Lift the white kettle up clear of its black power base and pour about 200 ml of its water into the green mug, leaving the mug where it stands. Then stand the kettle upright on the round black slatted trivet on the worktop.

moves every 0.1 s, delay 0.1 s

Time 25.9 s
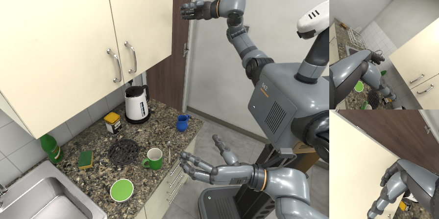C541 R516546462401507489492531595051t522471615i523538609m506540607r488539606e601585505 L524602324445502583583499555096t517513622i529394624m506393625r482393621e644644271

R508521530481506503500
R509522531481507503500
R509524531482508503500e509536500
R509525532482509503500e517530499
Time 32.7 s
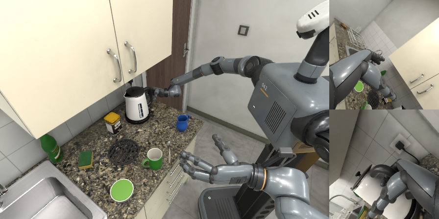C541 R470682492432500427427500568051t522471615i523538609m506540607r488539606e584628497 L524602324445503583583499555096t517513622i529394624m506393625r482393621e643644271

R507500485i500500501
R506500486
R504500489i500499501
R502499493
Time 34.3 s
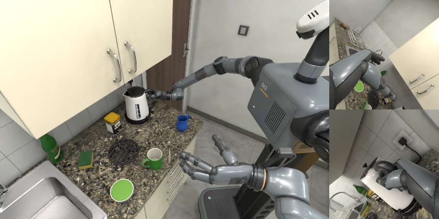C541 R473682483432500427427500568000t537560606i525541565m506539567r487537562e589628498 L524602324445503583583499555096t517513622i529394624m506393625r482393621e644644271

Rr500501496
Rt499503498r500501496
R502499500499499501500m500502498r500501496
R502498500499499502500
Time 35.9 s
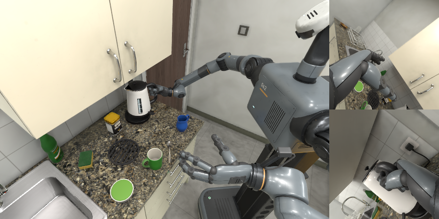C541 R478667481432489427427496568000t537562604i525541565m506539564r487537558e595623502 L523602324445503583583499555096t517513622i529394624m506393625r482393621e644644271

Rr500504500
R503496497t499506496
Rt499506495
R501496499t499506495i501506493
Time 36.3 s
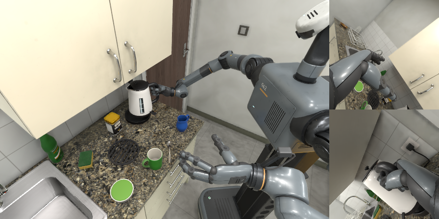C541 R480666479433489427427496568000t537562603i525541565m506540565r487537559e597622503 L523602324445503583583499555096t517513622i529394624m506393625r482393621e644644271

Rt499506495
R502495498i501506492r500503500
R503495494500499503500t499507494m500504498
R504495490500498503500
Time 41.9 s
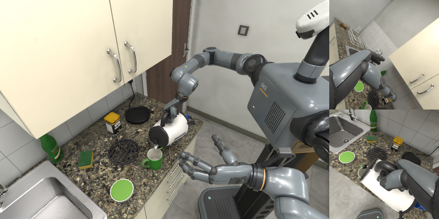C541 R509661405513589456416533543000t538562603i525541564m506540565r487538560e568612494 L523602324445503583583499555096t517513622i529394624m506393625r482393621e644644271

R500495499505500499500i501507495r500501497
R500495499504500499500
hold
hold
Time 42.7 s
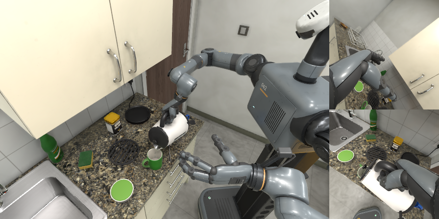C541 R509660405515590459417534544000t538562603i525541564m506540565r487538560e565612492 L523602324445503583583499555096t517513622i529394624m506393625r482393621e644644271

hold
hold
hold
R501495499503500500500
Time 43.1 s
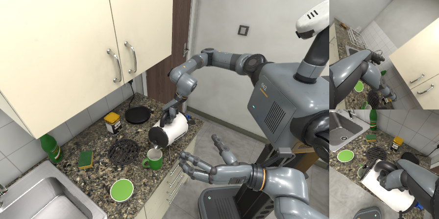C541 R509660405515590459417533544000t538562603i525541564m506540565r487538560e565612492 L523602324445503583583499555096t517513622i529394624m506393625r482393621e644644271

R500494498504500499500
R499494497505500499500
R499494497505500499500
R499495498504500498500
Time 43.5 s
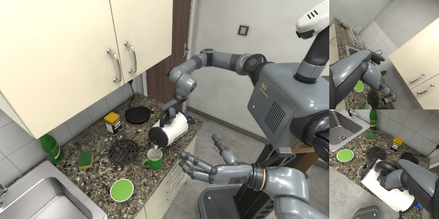C541 R508660404515591461417533545000t538562603i525541564m506540565r487538560e563612491 L523602324445503583583499555096t517513622i529394624m506393625r482393621e644644271

R500494498504500498500r500501496
hold
hold
hold
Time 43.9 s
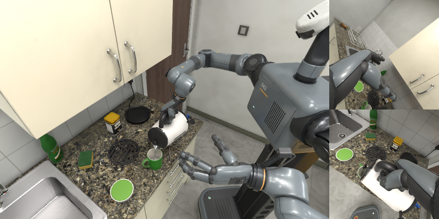C541 R508659403517591463418534545000t538562603i525541564m506540565r487538559e561613489 L523602324445503583583499555096t517513622i529394624m506393625r482393621e644644271

hold
Rr500501497
hold
hold
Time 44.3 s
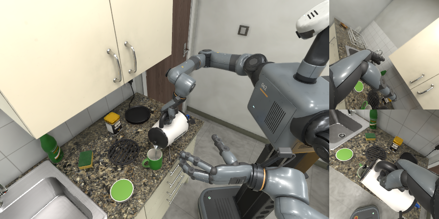C541 R508659403517591463418534546000t538562603i525541564m506540565r487537559e561613489 L523602324445503583583499555096t517513622i529394624m506393625r482393621e644644271

hold
hold
hold
R500495499503500500500m500505497
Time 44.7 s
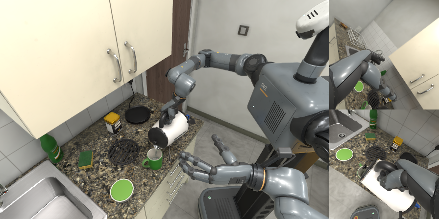C541 R508659403517591463418534546000t538562603i525541564m506540565r487537559e561613489 L523602324445503583583499555096t517513622i529394624m506393625r482393621e644644271

R499495498504500499500
R499495498504500499500
R500495498504500499500
R500494498504500499500i501508495
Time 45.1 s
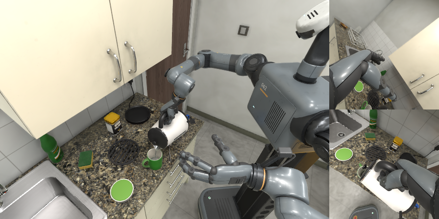C541 R507659402518592465418534546000t538562603i525541564m506540564r487537559e559613487 L523602324445503583583499555096t517513622i529394624m506393625r482393621e644644271

R500494498504500499500
Ri501508496m500505498
hold
hold
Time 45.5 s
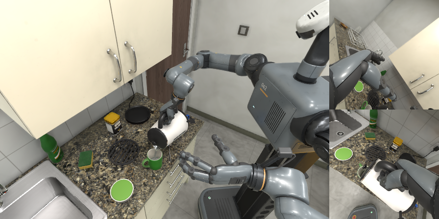C541 R507658401519592466418534547000t538562603i525541564m506540564r487537559e558613486 L523602324445503583583499555096t517513622i529394624m506393625r482393621e644644271

hold
Ri501507495
hold
hold
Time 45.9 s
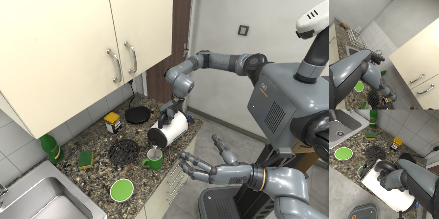C541 R507658402519592466418534547000t538562603i525541564m506540565r487538559e558613486 L523602324445503583583499555096t517513622i529394624m506393625r482393621e644644271

hold
hold
hold
R500496499503500499500
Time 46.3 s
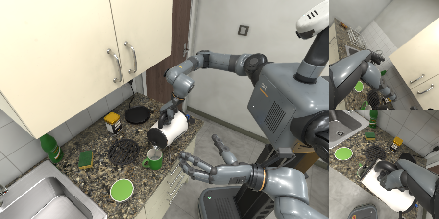C541 R507658401519592466418534547000t538562603i525541564m506540565r487538559e558613486 L523602324445503583583499555096t517513622i529394624m506393625r482393621e644644271

R500495498504500499500
R500494498505500499500
R499494498504500499500
R499495498504500499500
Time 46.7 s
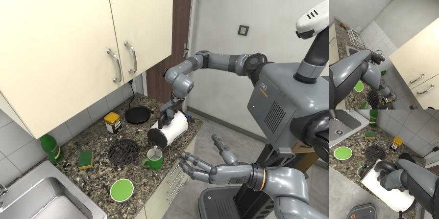C541 R507658401520593468419534548000t538562603i525541564m506540565r487538559e556612484 L523602324445503583583499555096t517513622i529394624m506393625r482393621e644644271

R500495498504500499500
hold
hold
hold
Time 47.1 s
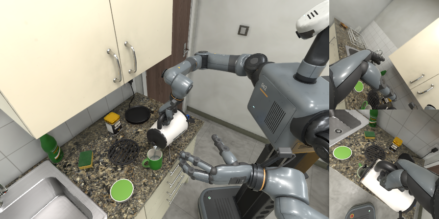C541 R506657400521593470419534548000t538562603i525541564m506540565r487538559e554612483 L523602324445503583583499555096t517513622i529394624m506393625r482393621e644644271

hold
hold
hold
hold
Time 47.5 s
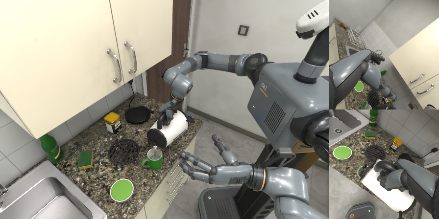C541 R506657400521593470419534548000t538562603i525541564m506540565r487538559e554612483 L523602324445503583583499555096t517513622i529394624m506393625r482393621e644644271

hold
Rr500501498
hold
R500496500503500499500
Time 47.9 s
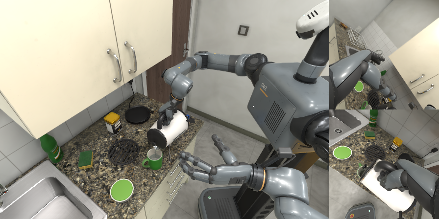C541 R506657400521593470419534548000t538562603i525541564m506540565r487538559e554612483 L523602324445503583583499555096t517513622i529394624m506393625r482393621e644644271

R500496499504500499500r500501497
R499495498504500499500m500505497
R499495498504500499500
R500495498504499499500
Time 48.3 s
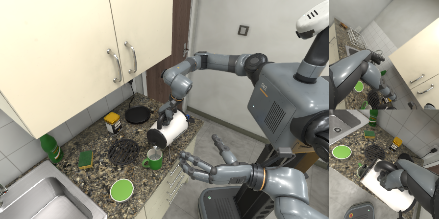C541 R506657400522593472420534549000t538562603i525541564m506540565r487538560e553612482 L523602324445503583583499555096t517513622i529394624m506393625r482393621e644644271

R500495498504500499500
R500495498503500499500
Rr500501496
hold
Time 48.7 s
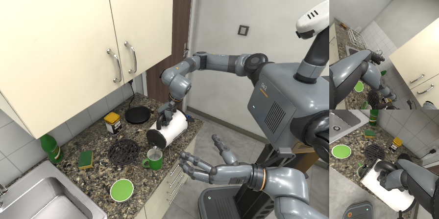C541 R505656399524593474420534549000t538562603i525541564m506540564r487538560e552612480 L523602324445503583583499555096t517513622i529394624m506393625r482393621e644644271

hold
hold
hold
hold
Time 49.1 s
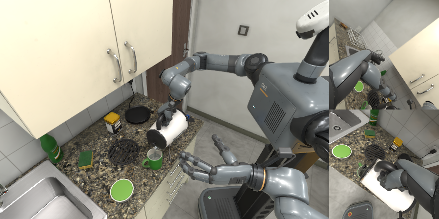C541 R505656399524593474420534549000t538562603i525541564m506540564r487538559e552612480 L523602324445503583583499555096t517513622i529394624m506393625r482393621e644644271

hold
hold
Rm500505498
hold
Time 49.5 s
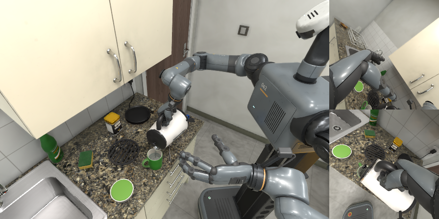C541 R505656399524593474420534549000t538562603i525541564m506540564r487538559e552612480 L523602324445503583583499555096t517513622i529394624m506393625r482393621e644644271

hold
R500496500503500499500
R501496500
R504499504500500502500
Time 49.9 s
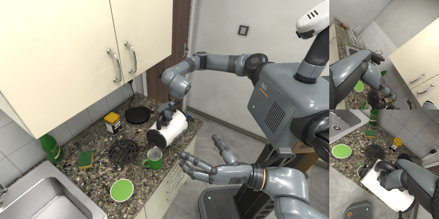C541 R505656399524593474420535549000t538562603i525541564m506540565r487538559e551612479 L523602324445503583583499555096t517513622i529394624m506393625r482393621e644644271

R508503510495500505500
R511507518490500508500
R513509522487500509500
R513508520486500510500
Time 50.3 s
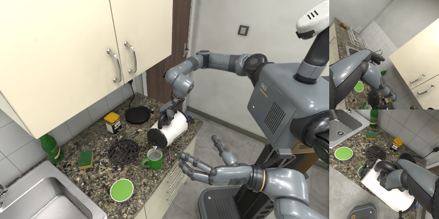C541 R507659402518592465418533546000t538562603i525541564m506540565r487538559e560612488 L523602323445503583583498555096t517513622i529394624m506393625r482393621e644644271

R512505517486500511500
R510500513487500510500
R508496510488500508500r500501497
R506495507491500507500
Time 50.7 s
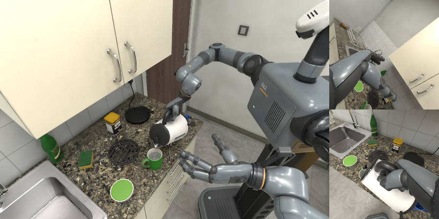C541 R512662409504583445413530539000t538562603i525541565m506540565r487537559e580607501 L523602324445503583583499555096t517513622i529394624m506393625r482393621e643644271

R504497506494500505500
R502497503
hold
Ri501507494
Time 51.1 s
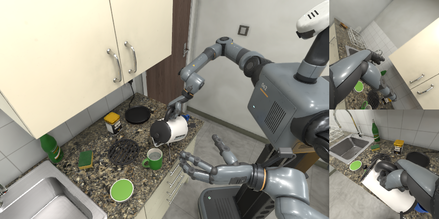C541 R513661411499576435411528535000t538562603i525541565m506540565r487537559e588601504 L524602324445503583583499555096t517513622i529394624m506393625r482393621e644644271

hold
hold
hold
Rr500501498
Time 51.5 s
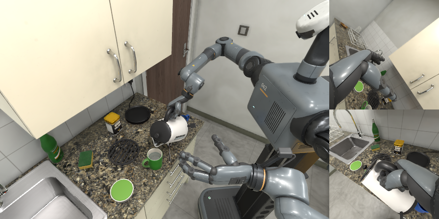C541 R513661411499576435411528535000t538562603i525541564m506540564r487537559e587601504 L523602324445503583583499555096t517513622i529394624m506393625r482393621e644644271

hold
hold
R501497501501500501500
hold
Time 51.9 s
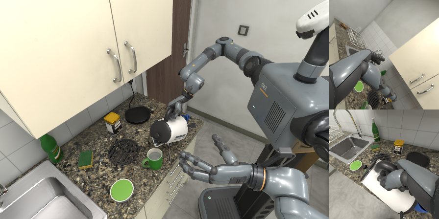C541 R513661411499576435411528535000t538562603i525541564m506540565r487537559e587601504 L523602324445503583583499555096t517513622i529394624m506393625r482393621e644644271

Rm500504497
R500496503500500501500
R499496506497500503500
R497495509495500505500
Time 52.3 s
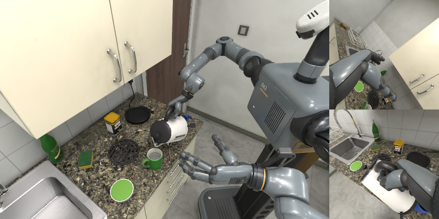C541 R513661411498576435411528535000t538562603i525541564m506540564r487537559e588600504 L523602324445503583583499555096t517513622i529394624m506393625r482393621e644644271

R494495510492500506500m500505498
R491496510490501507500
R487497511489501508500r500502499
R485498510489501509500
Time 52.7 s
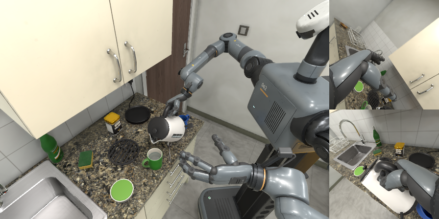C541 R510660415492566426409525532000t538562603i525541564m506540564r487537559e593596505 L524602324445503583583499555096t517513622i529394624m506393625r482393621e643644271

R483499508489502509500m500505498
R481500505488502509500
R479500504488503509500
R477501503488503510500m500505498
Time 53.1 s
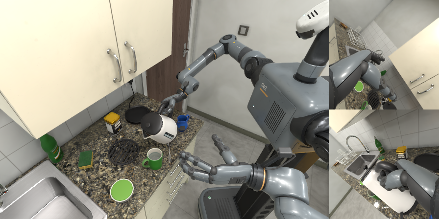C541 R502661418483550415407520530000t538562603i525541565m506540564r487537559e594600506 L523602324445503583583499555096t517513622i529394624m506393625r482393621e644644271

R476502502489503510500
R474504500489504510500
R472505498489505510500
R471506498489505510500
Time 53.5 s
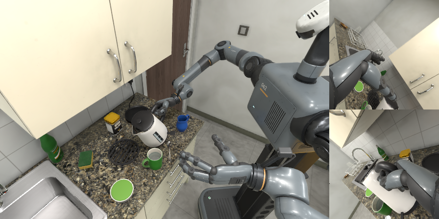C541 R491662418473532409406513532000t538562603i525541565m506540564r487537559e588609504 L523602324445503583583499555096t517513622i529394624m506393625r482393621e644644271

R469507496489505510500
R468508493490506511500e481538479
R467510490490506511500e480537475
R467511489490506511500i501506493e479537470
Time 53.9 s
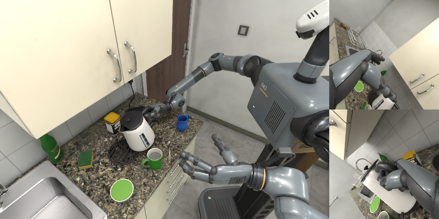C541 R476666416463513408407506537000t538562603i525541565m506540564r487537559e580624497 L523602324445503583583499555096t517513622i529394624m506393625r482393621e644644271

R469511489491506510500
R474511490492505509500
R480511492493504508500
R487511494495503506500
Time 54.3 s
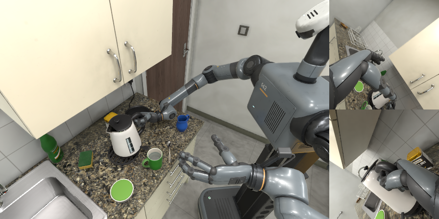C541 R462673412456496410410499544000t538562603i525541565m506540564r487537559e571638484 L523602324445503583583498556096t517513622i529394624m506393625r482393621e644643271

R493510495497502504500
R498508498r500502500
R500506500500500502500
R501505500503500499500m500505499
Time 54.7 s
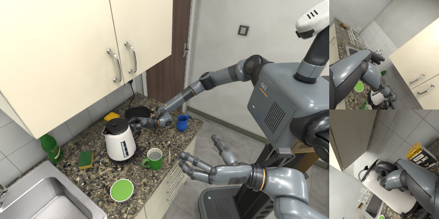C541 R458678410454490412411498546000t538562603i525541565m506540564r487537559e566642476 L523602324445503583583498555096t517513622i529394624m506393625r482393621e644643271

R501503499505501496500
R501502499506500495500
R501503500505500496500r500502499
hold
